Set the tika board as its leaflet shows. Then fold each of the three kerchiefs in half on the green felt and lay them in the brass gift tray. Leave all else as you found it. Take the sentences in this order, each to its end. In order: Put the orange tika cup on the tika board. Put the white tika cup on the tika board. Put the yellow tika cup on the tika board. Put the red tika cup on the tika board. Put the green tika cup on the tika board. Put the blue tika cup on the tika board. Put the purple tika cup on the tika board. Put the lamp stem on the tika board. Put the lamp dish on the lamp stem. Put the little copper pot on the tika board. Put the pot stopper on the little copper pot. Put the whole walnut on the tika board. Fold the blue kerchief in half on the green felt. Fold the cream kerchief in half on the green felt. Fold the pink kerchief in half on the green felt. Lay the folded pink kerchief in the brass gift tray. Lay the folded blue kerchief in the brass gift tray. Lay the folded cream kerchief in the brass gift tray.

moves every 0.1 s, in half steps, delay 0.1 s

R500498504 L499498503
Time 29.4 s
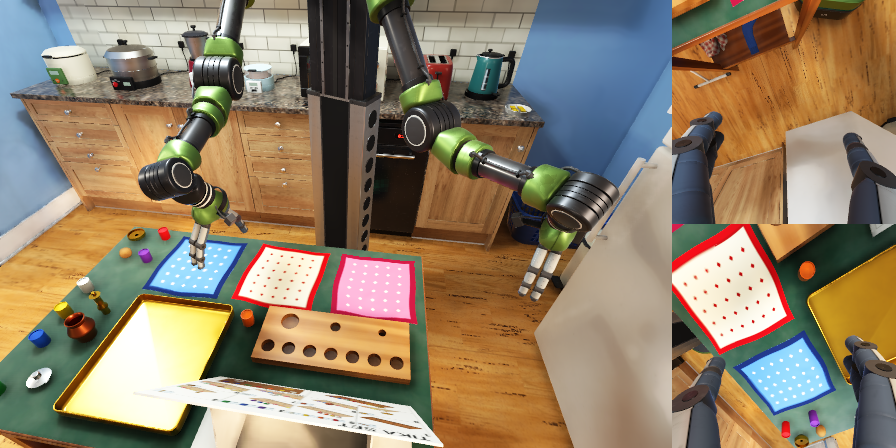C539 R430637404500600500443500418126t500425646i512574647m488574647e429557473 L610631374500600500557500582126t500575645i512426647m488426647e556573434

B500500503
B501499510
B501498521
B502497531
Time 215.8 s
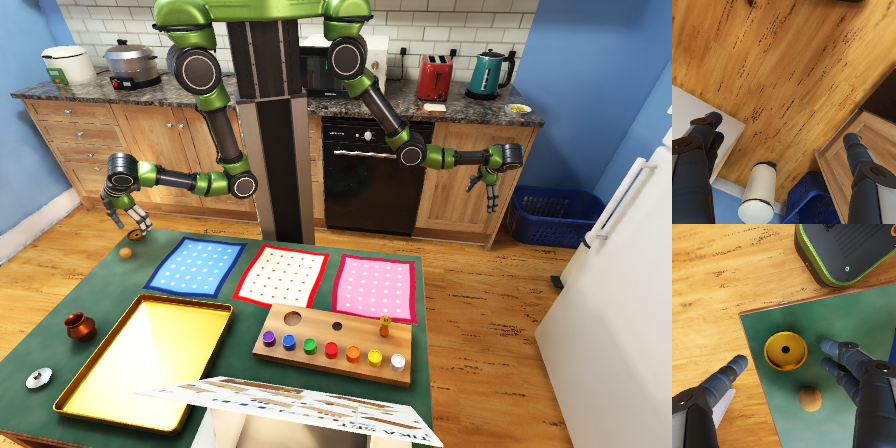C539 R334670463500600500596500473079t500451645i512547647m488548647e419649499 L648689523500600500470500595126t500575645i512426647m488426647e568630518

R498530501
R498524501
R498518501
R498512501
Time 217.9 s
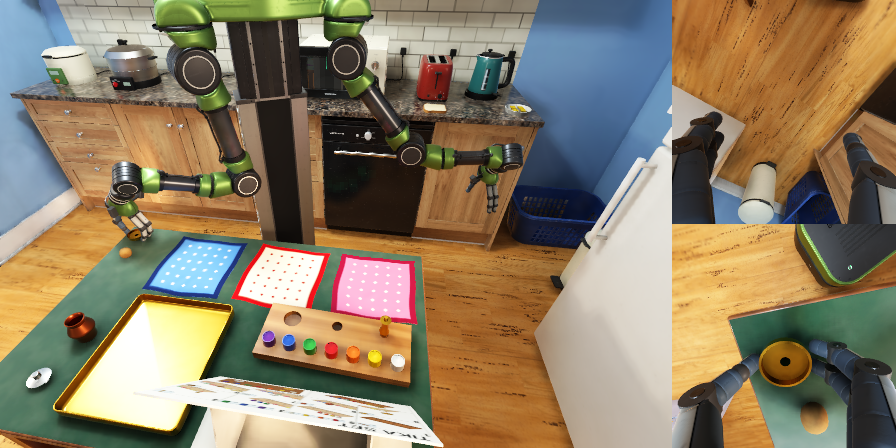C539 R334677463500600500596500473049t500467646i512535647m488533647e421648501 L649689523500600500470500595126t500575645i512426647m488426647e568630518

Ri500494500
Ri500494500
hold
R496502501t500506499i500496499m500495499
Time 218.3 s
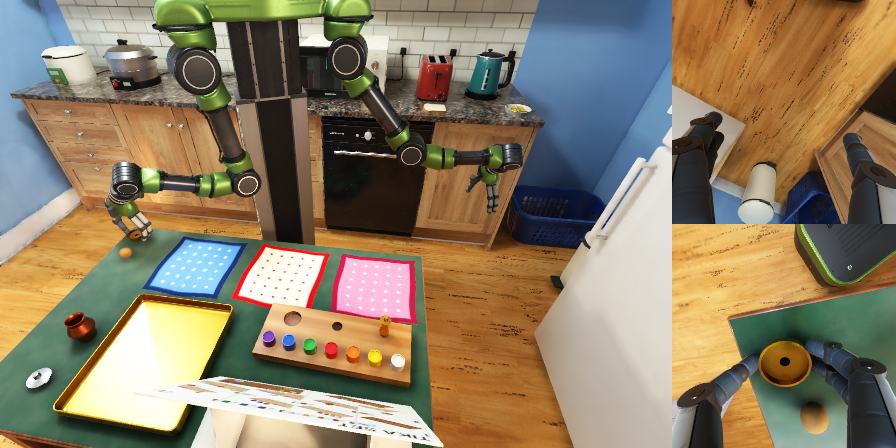C539 R334677463500600500596500473049t500466646i512531647m488534647e421648501 L649689523500600500470500595126t500575645i512426647m488426647e568630518

Rt500512497i500492497m500491498
Rt500517496i500488497m500488498
Ri500488497
Ri500487497m500488497
hold
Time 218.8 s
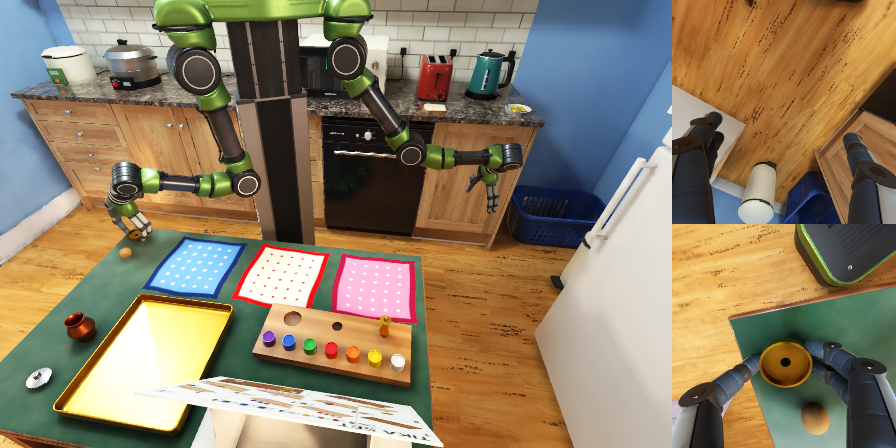C539 R334677463500600500596500473045t500469645i512530646m488532646e421648501 L648689523500600500470500595126t500575645i512426647m488426647e568630518

hold
R498494501
R498484501
R498470501
R499460498
R500454496
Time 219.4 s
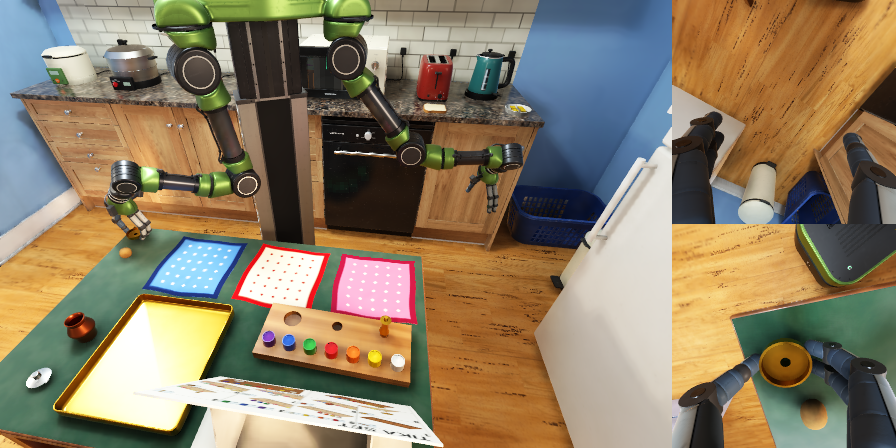C539 R334676463500600500596500473045t500469645i512530646m488532646e421648500 L648689523500600500470500595126t500575645i512426647m488426647e568630518

R503454490500498500500
R508458476500492500500
R516466456500484500500
R526470431500474500500
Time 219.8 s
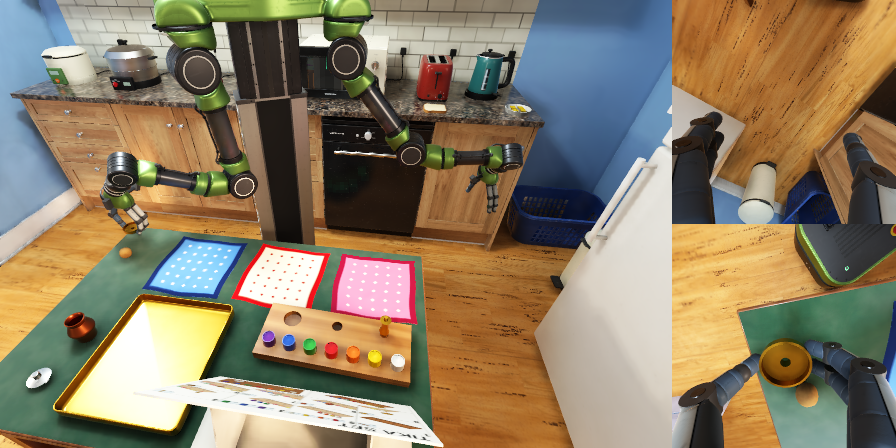C539 R335668462500600500597500474045t500469645i512530646m488532646e418649499 L648688523500600500470500595126t500575645i512426647m488426647e568630518

R534474408500464500500
R544476394499456498500
R552480387499452498500
R560482390499452498500
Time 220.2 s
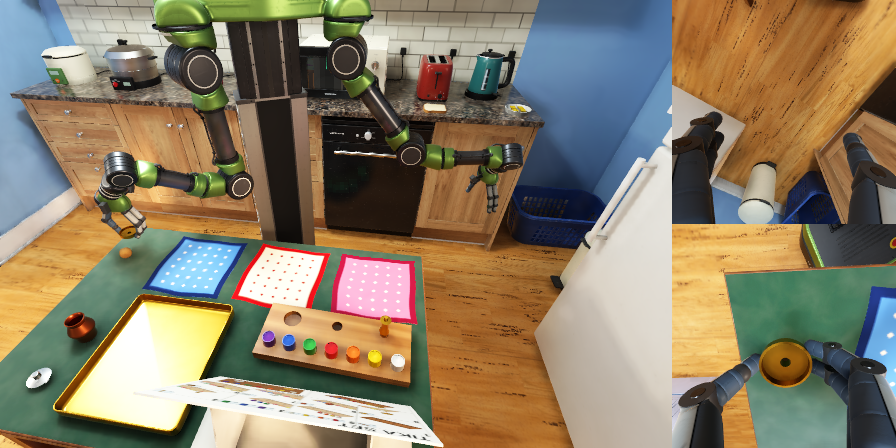C539 R340664449499600500600501491045t500469645i512530646m488532646e414649498 L648689523500600500470500595126t500575645i512426647m488426647e568630518

R565484399499454498500
R572486412499456498500
R580488421497458499500
R589490429497458499500
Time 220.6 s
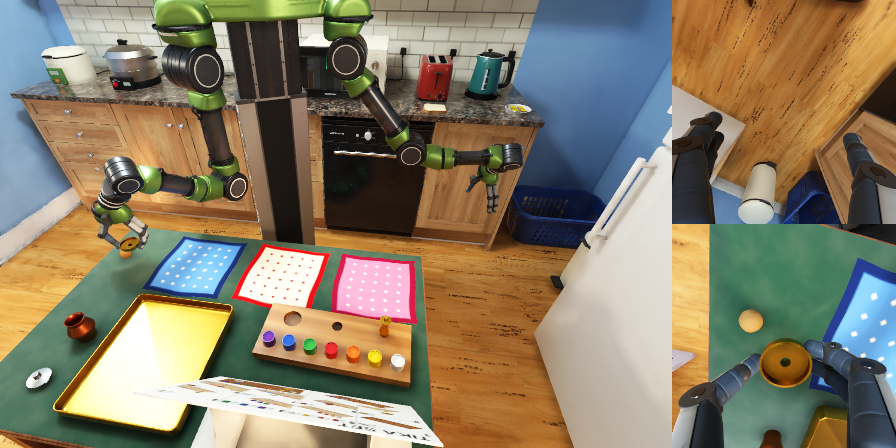C539 R350661432500600501599500517045t500469645i512530646m488532646e409650496 L648688523500600500470500595126t500575645i512426647m488426647e568630518

R598490432497458499500
R608490434499458498500
R617490435499458498500
R623492435499458498500
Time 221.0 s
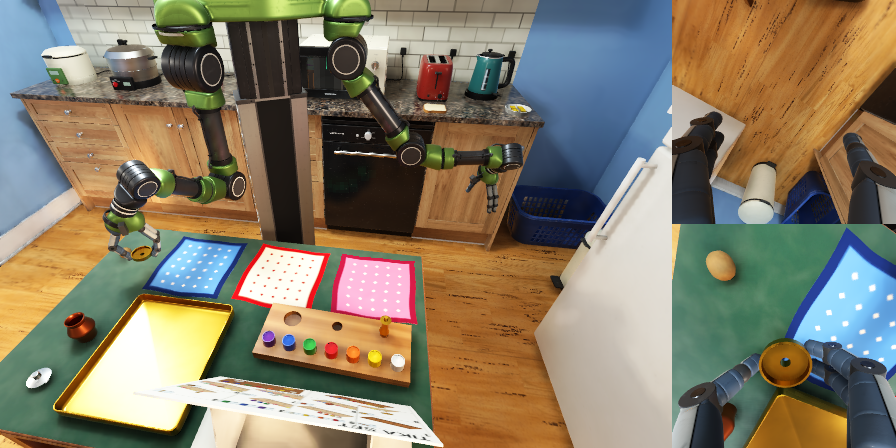C539 R366660420500600500592500539045t500469645i512530646m488532646e408650495 L648689523500600500470500595126t500575645i512426647m488426647e568630518

R626492438499460498500
R629494439499462498500
R630492441499462498500
R630492443499464498500
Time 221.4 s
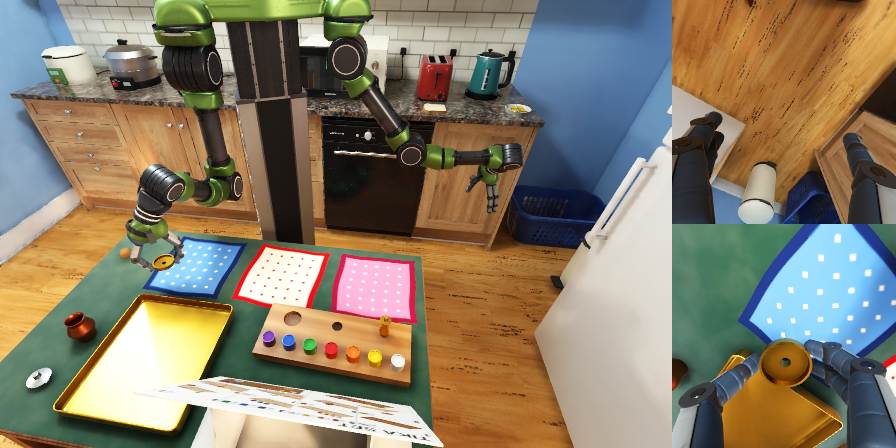C539 R386659410499600500581500559045t500469645i512530646m488532646e407650492 L648689523500600500470500595126t500575645i512426647m488426647e568630518

R629492444499466498500
R627492446499468498500
R627490446499468498500
R627488446499470498500
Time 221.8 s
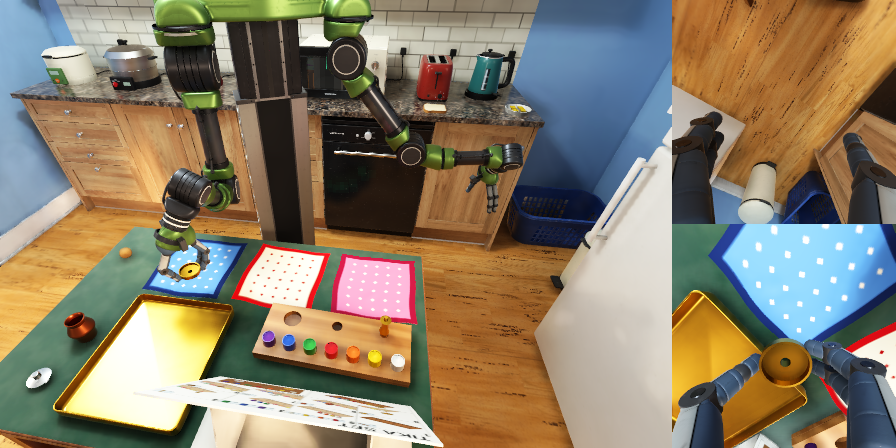C539 R407657401499600500568500573045t500469645i512530646m488532646e408650485 L648689523500600500470500595126t500575645i512426647m488426647e568631518

R629488446499470498500
R632488447499472498500
R632488449499472498500
R633488451499472498500
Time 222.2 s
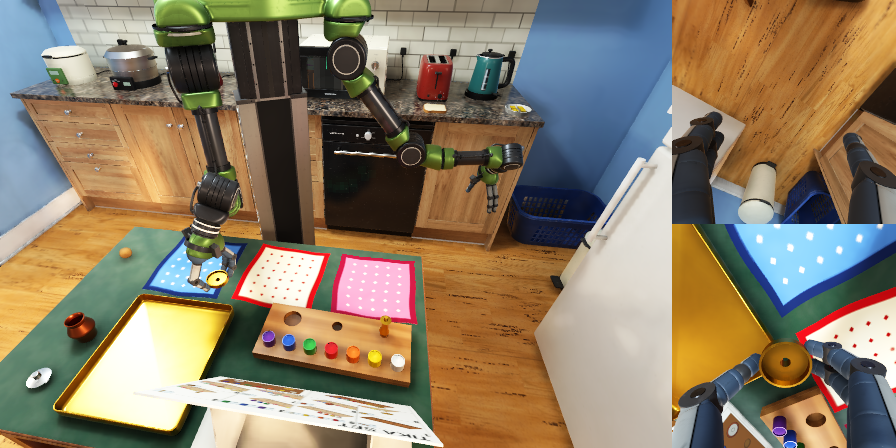C539 R425656393499600500557500582045t500469645i512530646m488532646e413648474 L648689523500600500470500595126t500575645i512426647m488426647e568631518

R631488451499472498500
R631490451499474498500
R630490454499476498500
R629490457499478498500
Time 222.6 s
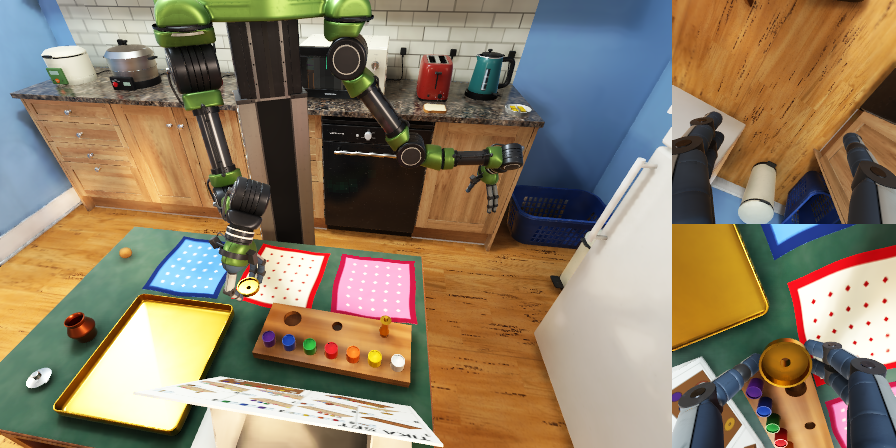C539 R449654384499600500542500591045t500469645i512530646m488532646e421644464 L649689523500600500470500595126t500575645i512426647m488426647e568631518

R626490460499478498500
R622490461499478498500
R617490465499480498500
R612492467499482498500
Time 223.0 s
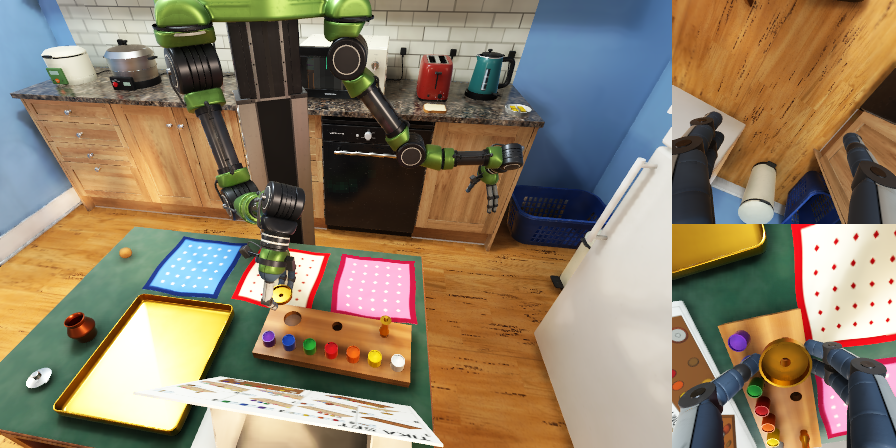C539 R470653377499600500530500595045t500469645i512530646m488532646e432639456 L649689523500600500470500595126t500575645i512426647m488426647e568631518

R609492470499482498500
R605494472499484498500
R601494473499484498500
R598494477499486498500
